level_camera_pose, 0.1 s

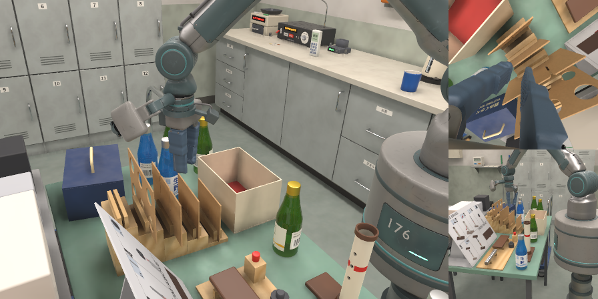R -84 423 720, 1 100 0, -44 1 -90, 20. Base. Camera 628, 1 46 89, 100 -3 0
R479606430501600500456501410020 B500500500

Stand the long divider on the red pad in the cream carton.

R477605428501600501442501419020
